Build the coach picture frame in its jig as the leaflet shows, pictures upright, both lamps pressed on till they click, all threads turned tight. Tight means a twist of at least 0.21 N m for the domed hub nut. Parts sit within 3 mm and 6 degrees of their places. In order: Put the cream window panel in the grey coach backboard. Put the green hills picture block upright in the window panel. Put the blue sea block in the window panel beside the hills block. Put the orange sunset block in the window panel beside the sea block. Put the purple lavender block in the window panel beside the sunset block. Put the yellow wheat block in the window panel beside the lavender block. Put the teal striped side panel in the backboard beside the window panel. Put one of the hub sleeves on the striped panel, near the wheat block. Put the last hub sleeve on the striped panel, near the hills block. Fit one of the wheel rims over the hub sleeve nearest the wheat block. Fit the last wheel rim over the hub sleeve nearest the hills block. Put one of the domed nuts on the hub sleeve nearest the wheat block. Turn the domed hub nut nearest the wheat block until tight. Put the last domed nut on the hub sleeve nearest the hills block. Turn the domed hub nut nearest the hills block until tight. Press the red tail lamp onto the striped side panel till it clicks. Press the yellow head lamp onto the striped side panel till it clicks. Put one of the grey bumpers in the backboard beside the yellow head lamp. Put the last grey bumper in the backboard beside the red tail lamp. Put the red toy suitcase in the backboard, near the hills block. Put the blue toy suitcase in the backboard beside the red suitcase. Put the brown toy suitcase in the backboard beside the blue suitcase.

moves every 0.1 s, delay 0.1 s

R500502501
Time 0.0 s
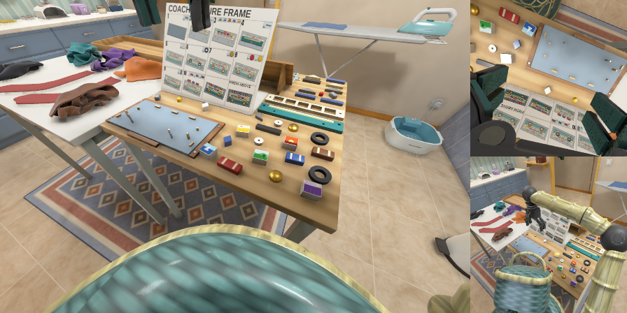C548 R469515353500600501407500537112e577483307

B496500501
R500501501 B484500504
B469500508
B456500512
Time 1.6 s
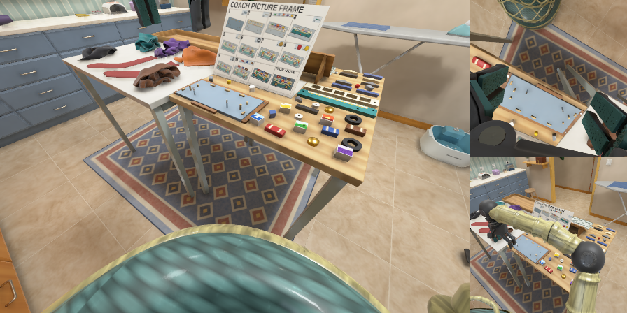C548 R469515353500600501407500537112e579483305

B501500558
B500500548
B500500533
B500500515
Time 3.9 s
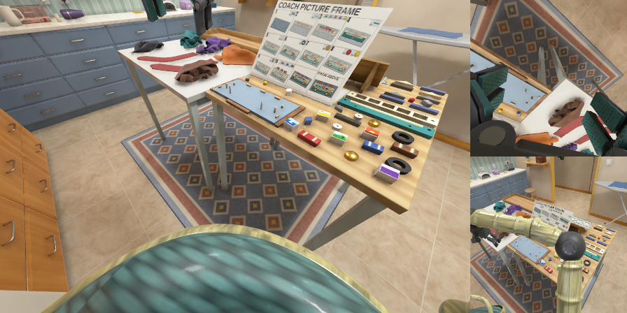C548 R469515367496596529409484539112e579477300

R503492529519499502500e502483479
R503488529520498502500e502482477
R503485529521497501500e502482475
R503482528522495501500e502482474
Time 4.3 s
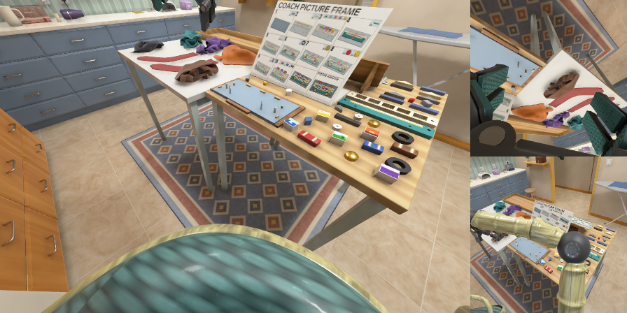C548 R470510379493583555409472531112e581472293

R503479527523493500500e503482472
R503476524523492499500e503481470
R502474520523490499500e503481469
R500473515523488498500e504481467
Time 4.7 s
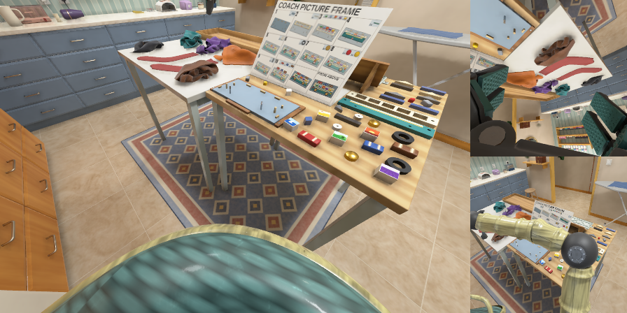C548 R471499391484558580407465507112e583467284

R499473510523486496500e503482466
R498474505522485494500e503483465
R497475500521484493500e503483465
R497476496519483495500e505485466
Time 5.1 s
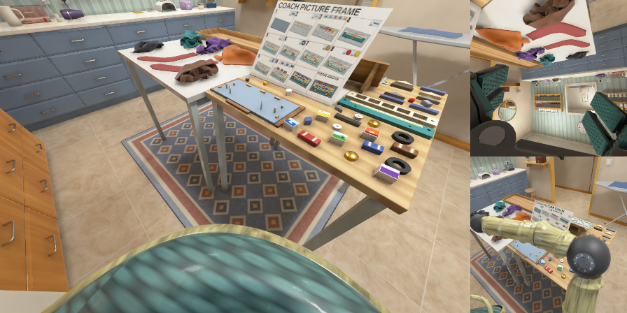C548 R470487393469532589406475476112e585461273

R497477495516482498500e508489470
R498479495512481500500e511493476
R500482494510481500500e513495479
R503487490508481499500e515497480
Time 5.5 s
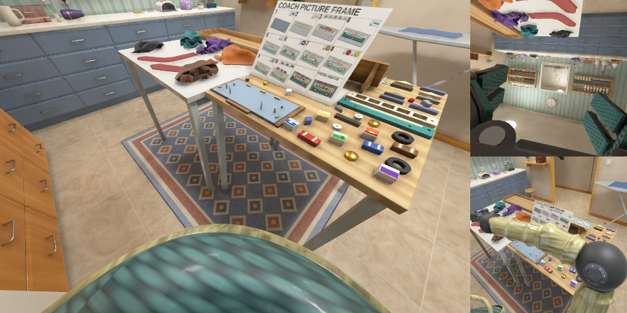C548 R468478390448517584414483451112e589459265

R509490488506481497500e517498480
R517492489505482496500e521498479
R525494489503483494500e522500478
R532501489501484492500e522500477
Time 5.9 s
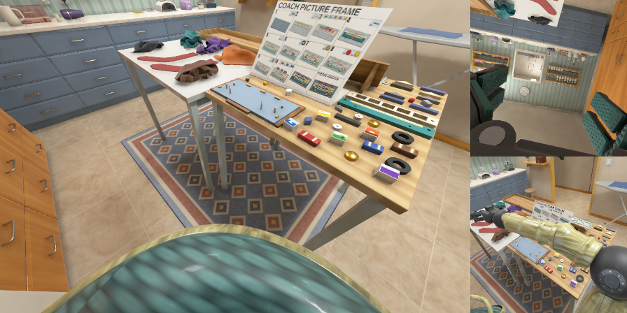C548 R474473384427513567432494427112e598460260

R539509487499484488500e523501476
R545515487497486487500e522502476
R546521488495489486500e519502477
R549526488494491484500e518501477
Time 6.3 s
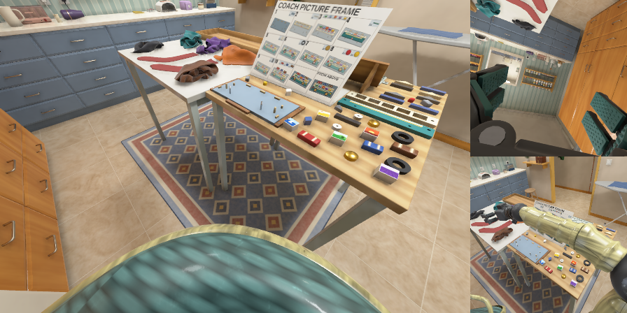C548 R492479378419530550448502415112e609462254

R555529489492493483500e517501477
R560532489490495482500e516502478
R563534489489497482500e516503478
R565534489489499482500e515503478
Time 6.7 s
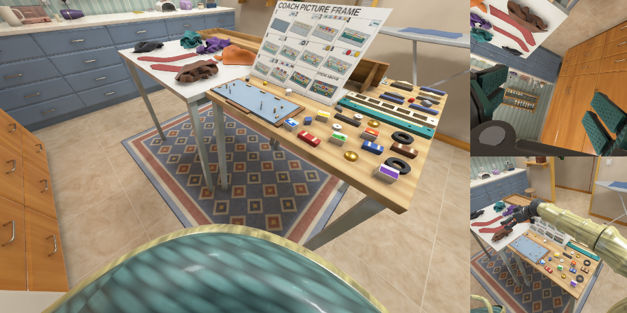C548 R514490373425552540455504411112e618465248

R568533489488500481500e514503479
R569531488487502481500e513503480
R569529487487504482500e512503479
R568527486488505482500e511503480
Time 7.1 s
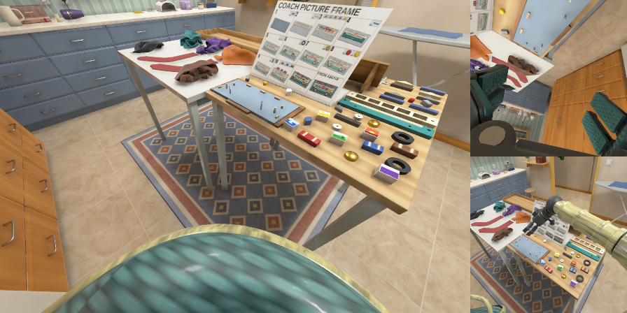C548 R547505367445578529453500412112e626469243

R567525486488506483500e510503481
R564522485488506484500e509503482
R561519484489507484500e509503483
R557516485490507485500e508503483
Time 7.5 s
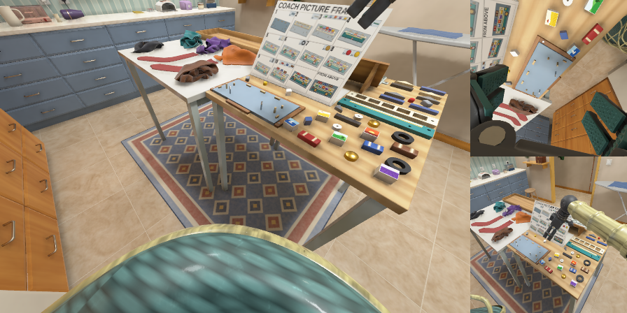C548 R576514360468593519444498417112e632472238

R553514485490507487500e507503484
R548512486491507488500e506502485
R543509486492507489500e505502486
R538508487493506490500e504501486
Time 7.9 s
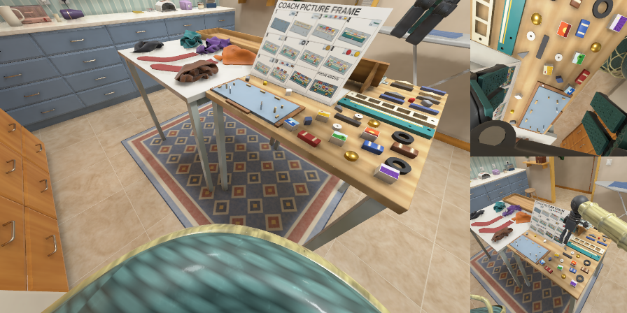C548 R597519353486599510435498424112e636474235

R532507489493505491500e504501488
R527505491494505493500e503501489
R521504493496504495500e502500488
R516504495497503496500e501500489
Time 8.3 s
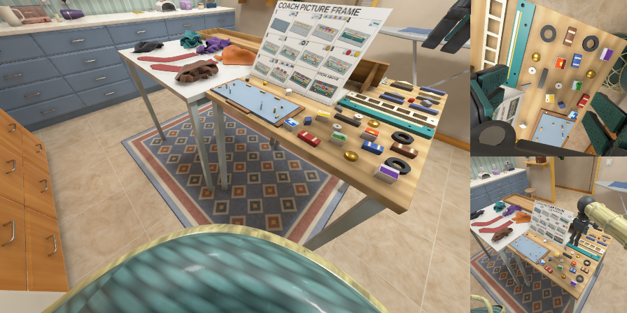C548 R609521349496600503429499429112e638476233

R510503497497502497500e501499490
R505502499498501498500
hold
hold
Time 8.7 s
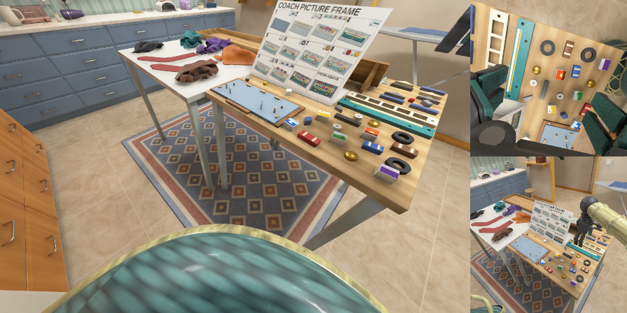C548 R613521347500600500427500431112e638476233

hold
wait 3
R500503502
R500503503
hold
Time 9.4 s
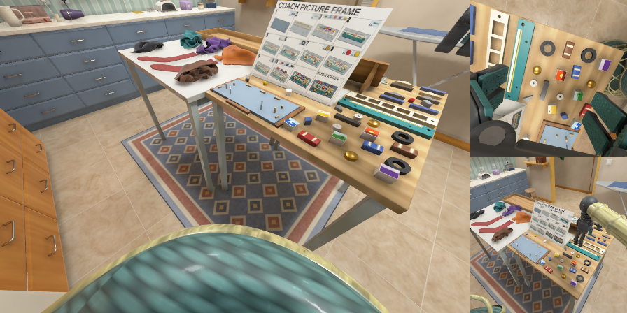C548 R613522347500600500428500431112e638476234

hold
hold
R503505506
R506509512500500500460
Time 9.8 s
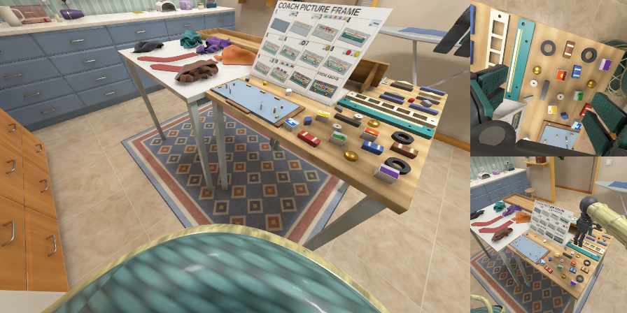C548 R614523349500600500428500431112e638476234

R509514519500500500460
R512517524500500500460
R516522529500500500462
R520526535e504509520
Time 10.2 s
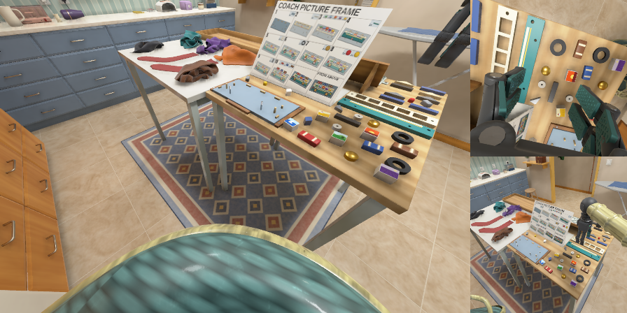C548 R619530359500600500428500431065e638478243

R521529539e504511524
R522531542e503511527
R522530541e501511526
R521529539e500511524
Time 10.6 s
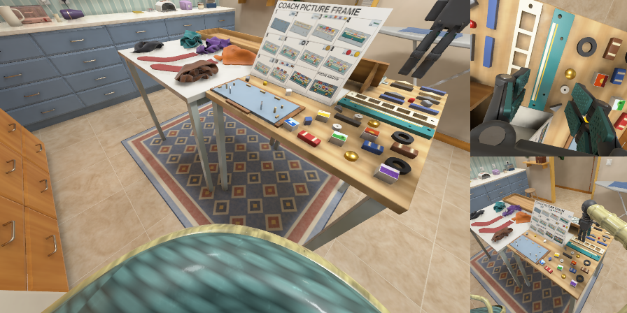C548 R628542376500600499428499431065e639484258

R518525534e500510520
R515521529e500507515
R512516522e500505509
R509512517
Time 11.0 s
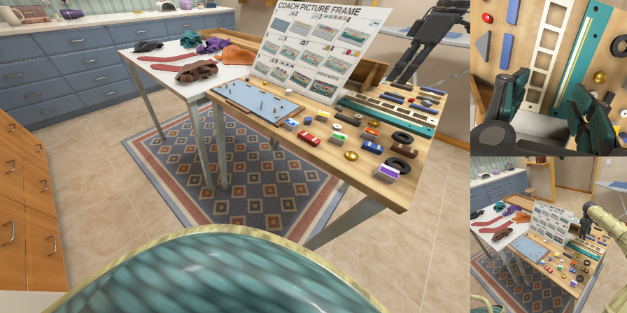C548 R634550387500600500428499431065e639490270

R505509509
R502506504
R500504501
hold
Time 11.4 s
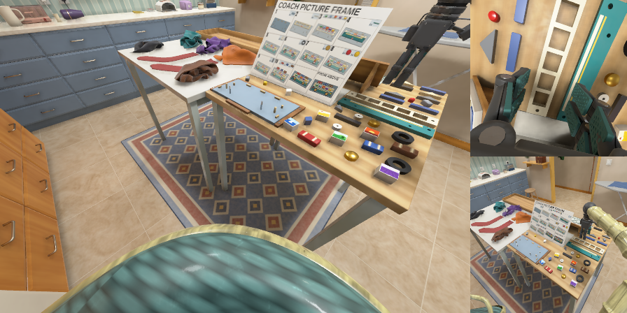C548 R635552389500600500427500431065e639492272

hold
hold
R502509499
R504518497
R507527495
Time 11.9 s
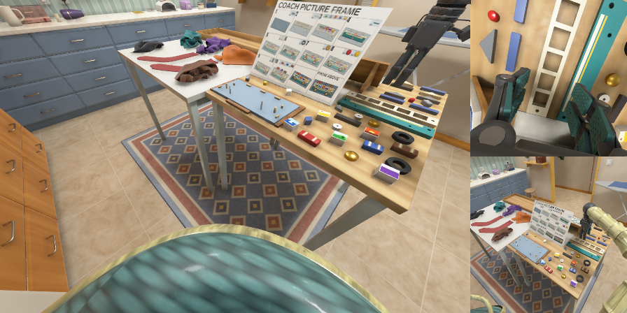C548 R636554388500600500428500431065e640492271

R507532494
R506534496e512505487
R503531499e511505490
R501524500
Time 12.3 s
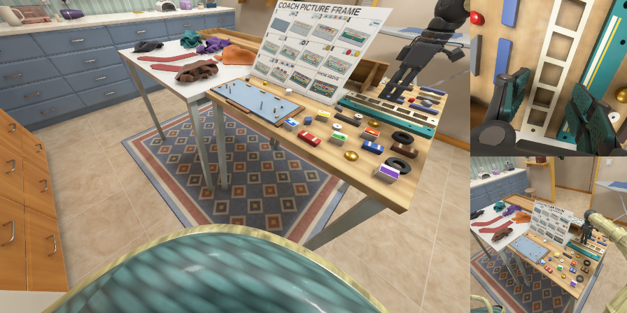C548 R638567386500600500427500431065e644496270

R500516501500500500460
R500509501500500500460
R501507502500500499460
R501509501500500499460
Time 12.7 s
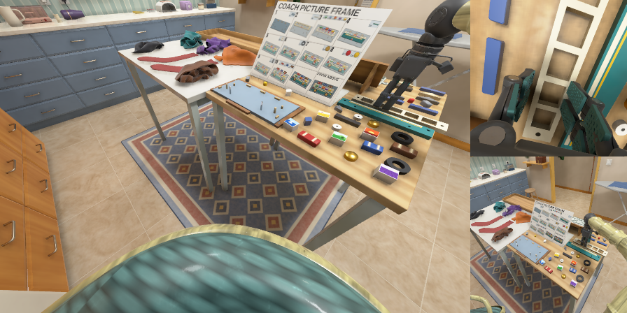C548 R638571386500600500427500431021e645497271

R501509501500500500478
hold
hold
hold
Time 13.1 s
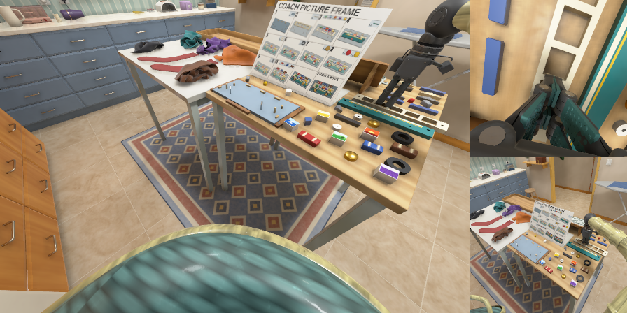C548 R638571386500600500427500431000e645497270

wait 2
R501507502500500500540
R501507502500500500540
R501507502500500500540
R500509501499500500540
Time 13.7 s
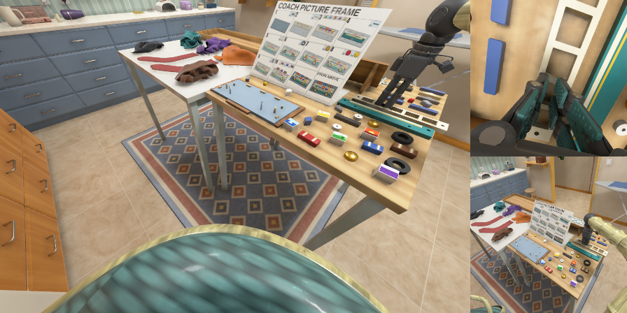C548 R638571386500600501427500431043e645497270

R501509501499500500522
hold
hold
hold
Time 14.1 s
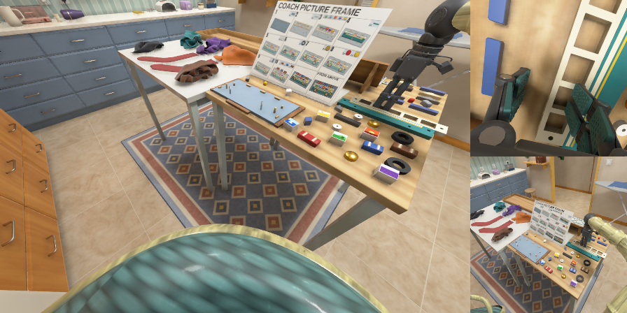C548 R638571386499600500427499431065e645497271

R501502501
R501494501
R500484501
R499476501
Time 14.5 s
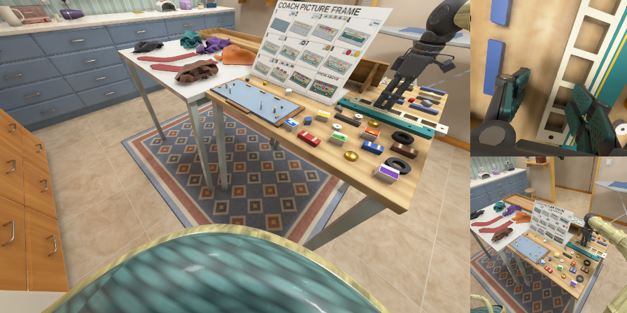C548 R638567386500600500427500431065e644496270

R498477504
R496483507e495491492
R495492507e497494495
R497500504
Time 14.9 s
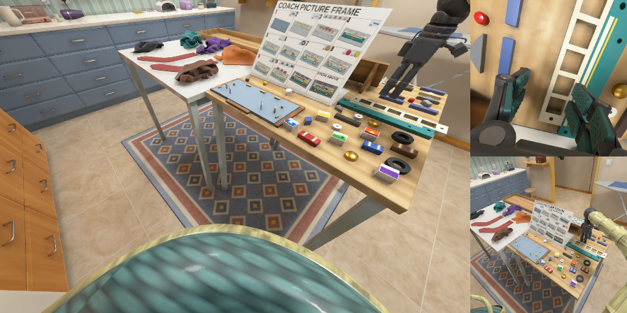C548 R637560387500600500427500431065e642494271

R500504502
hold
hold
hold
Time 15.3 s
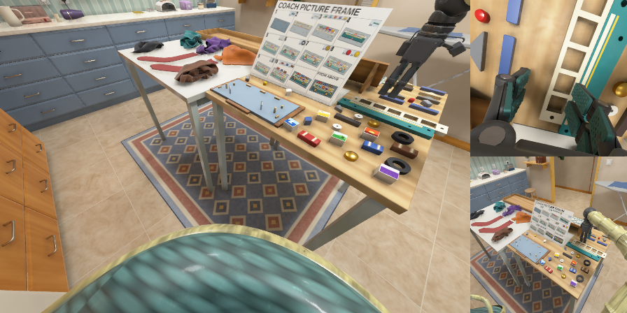C548 R637561388500600500427500431065e642494271

R503501496
R507502490
R512501482
R515501477
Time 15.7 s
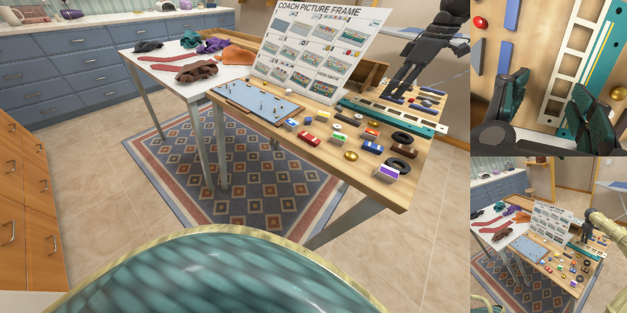C548 R641561382500600500427500431065e644493267

R519500471
R522500466e518499455
R524500463500500500500e519501451
R525501463e517502451
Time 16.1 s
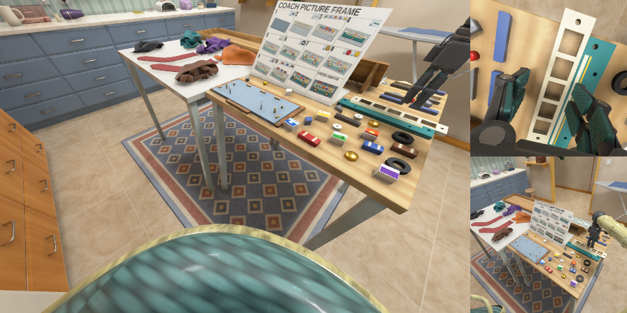C548 R650560367500600501427501431065e651494252

R521500467e514502456
R518501472
R514501479
R510501485
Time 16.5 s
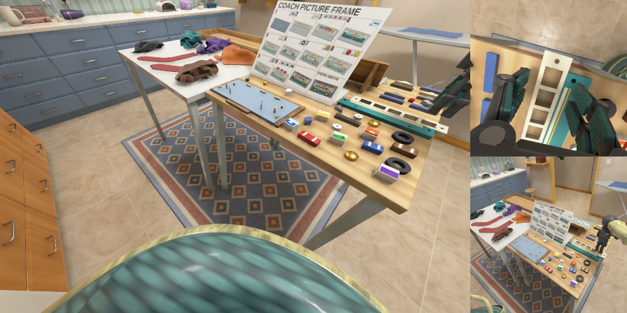C548 R657560355500600501427501431065e656496239

R506503493
R502504499
R500504501
hold
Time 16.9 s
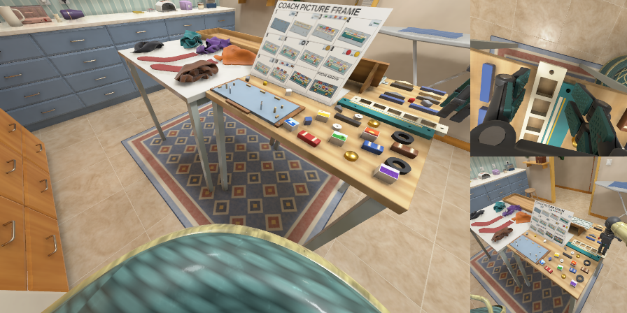C548 R658561354500600500427500431065e657497237

hold
hold
R504504497
R509507492
R513512487
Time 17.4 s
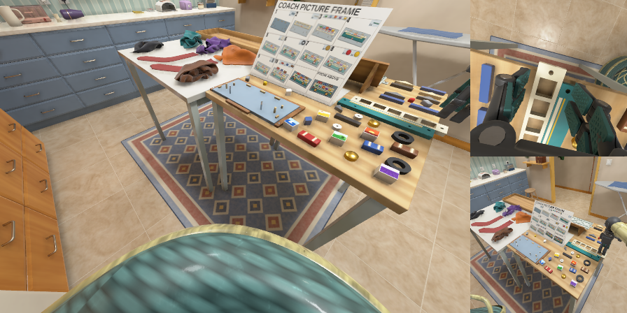C548 R660561352500600500427500431065e658497235

R514516487e511510476
R511520491
R505522496
R501519500
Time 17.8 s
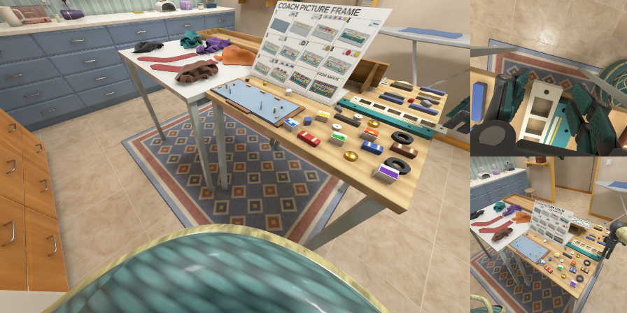C548 R665570347500600500427500431065e662502231

R500513501500500500460
R500508501500500500460
R500504501500500500460
R500502501499500500490
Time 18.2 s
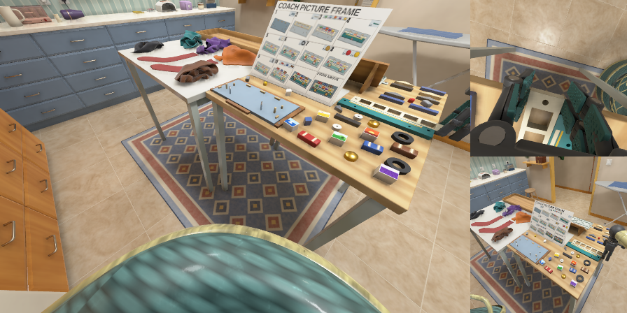C548 R665573347500600501427500431051e663503231

R500502501499500500490
R500502501500500500490
hold
hold
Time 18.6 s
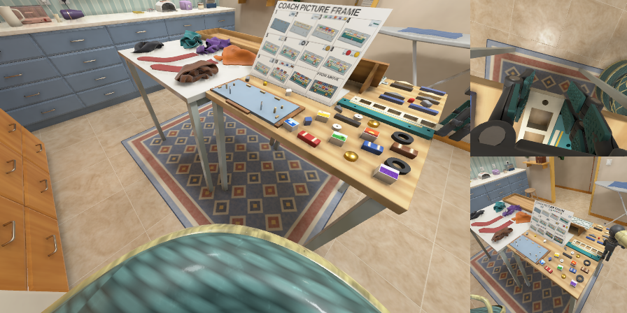C548 R665573347500600500427500431051e662503231

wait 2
R502502504
R505501506
R509501509
R511501511
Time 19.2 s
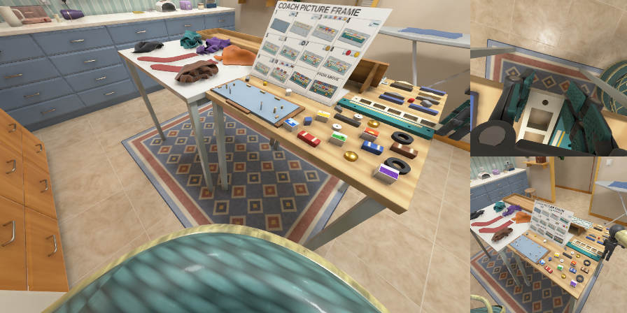C548 R666573349500600500427500431051e662503233

R509502510
R506502507
R503502504
R502502502
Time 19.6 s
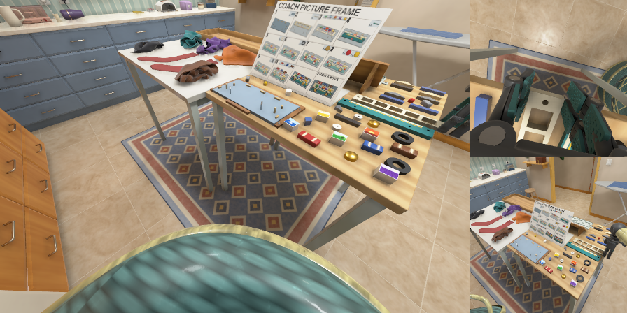C548 R669573352500600500427500431051e662503236

hold
hold
R500502501500500500510
R500502501500500500507
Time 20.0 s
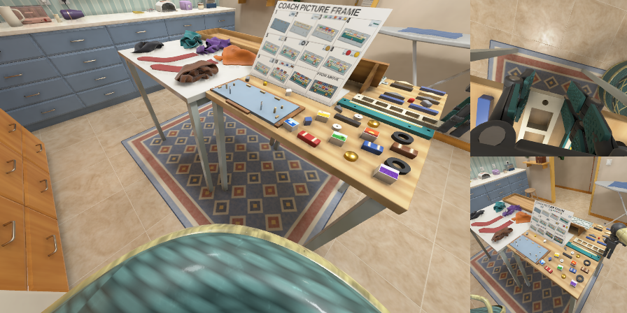C548 R670573352500600500427500431051e662503236

hold
hold
R500500502
R500494502e500499490
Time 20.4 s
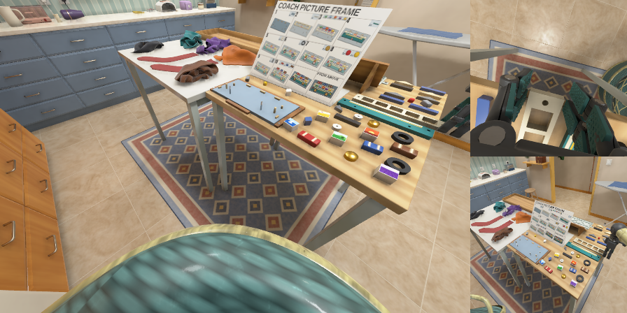C548 R670573352500600500427500431058e662503236

R500488501e499497489
R500482501e497493489
R498478502e495490491
R493478509e492489497
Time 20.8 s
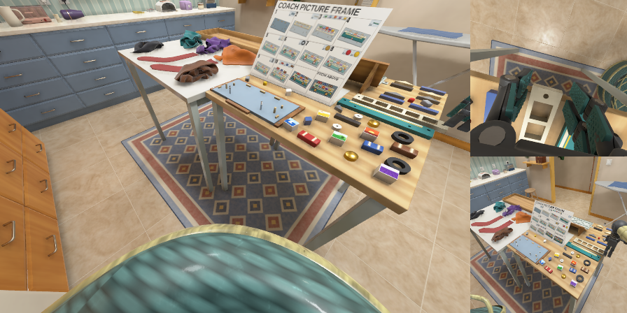C548 R669563352500600501427500431058e661501235

R486481517499500500506e489487505
R475488528e486486517
R466494538e483485525
R461499543e481486530
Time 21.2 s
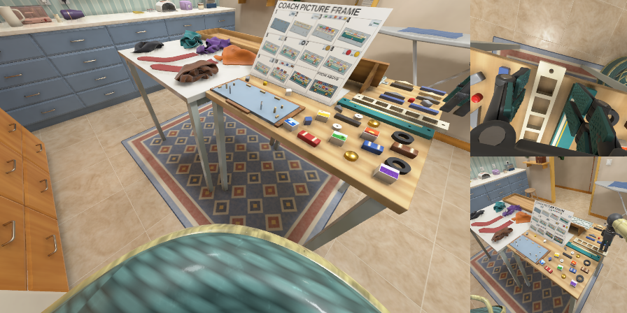C548 R659558363500600500427500431064e655496246

R461500544e480487531
R463500541e480489529
R465499539e480491526
R469500534e482493522
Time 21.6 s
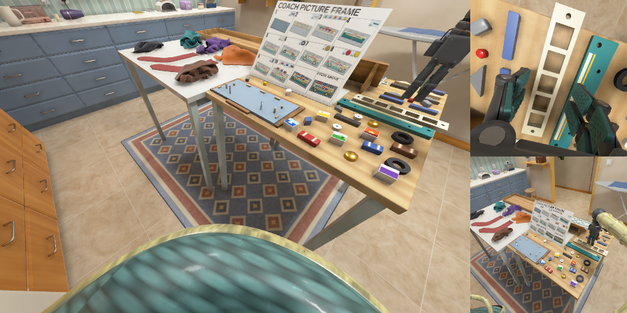C548 R643557380500600499427500431064e645493263

R474500530
R481500523501500500500
R486501516
R492503509
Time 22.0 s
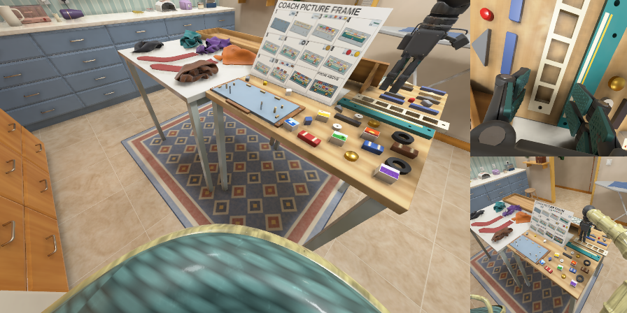C548 R634556389500600500427500431064e639492273

R497505504
hold
hold
hold
